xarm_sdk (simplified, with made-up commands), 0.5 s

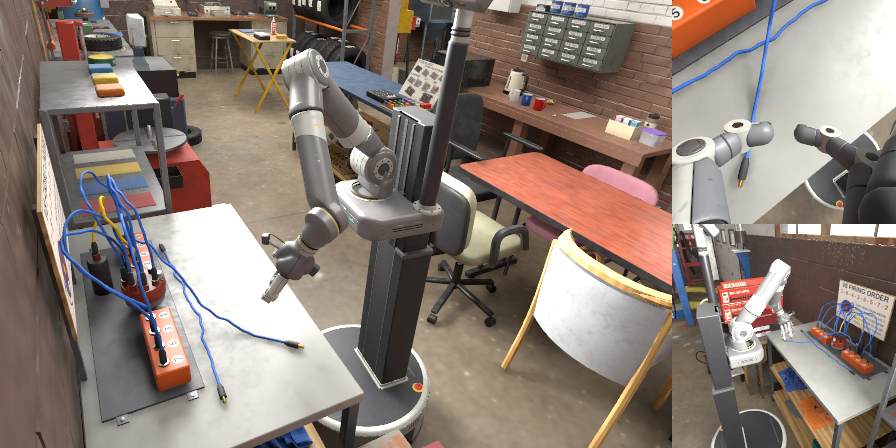R 474 238 124, 41 -31 -86, -57 -82 3, 21, tips 0 -23 158, 30 125 157, 0 21 160, -30 122 159. Base. Camera 764 1181 904, -39 -77 -50, -91 41 7
arm.set_servo_cartesian([474.0, 237.7, 123.7, 178.2, -30.8, -33.6])
arm.set_gripper_position(118)
arm.move_thumb(0.0, -23.3, 158.3)
arm.move_index(30.3, 124.9, 156.9)
arm.move_middle(0.0, 21.2, 160.2)
arm.move_ring(-30.3, 122.3, 159.2)
base.move(0.0, 0.0, 0.0)

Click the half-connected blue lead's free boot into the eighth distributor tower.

arm.set_servo_cartesian([438.4, 326.3, 80.0, 176.7, -0.7, -38.5])
arm.move_thumb(0.0, -23.2, 158.2)
arm.move_index(30.3, 125.0, 157.0)
arm.move_middle(0.0, 21.4, 160.3)
arm.move_ring(-30.3, 125.3, 156.3)
